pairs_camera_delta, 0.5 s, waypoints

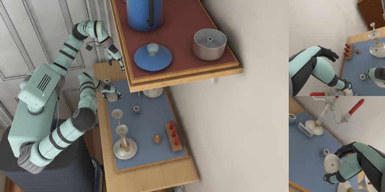R -175 8 1396, 4 62 78, 99 -10 3, 53, tips 13 7 104, 20 73 105, 5 72 105. L -131 -142 1250, 2 63 77, -85 -39 34, 68, tips 13 1 104, 20 -79 105, 5 -79 105. Base. Camera 1273, -3 -63 -78

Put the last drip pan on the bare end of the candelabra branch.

R: position x=+24 y=+15 z=-113 rotation rx=+0.0 ry=+5.7 rz=+7.3 grip=-4 thumb thumb_x=+0 thumb_y=+3 thumb_z=+0 index index_x=+0 index_y=-1 index_z=+0 middle middle_x=+0 middle_y=-2 middle_z=+0 | L: position x=+0 y=+0 z=+0 grip=-1 thumb thumb_x=+0 thumb_y=+0 thumb_z=+0 index index_x=+0 index_y=+0 index_z=+0 middle middle_x=+0 middle_y=-1 middle_z=+0 | base forward=+0 left=+0 turn_left=+0.0
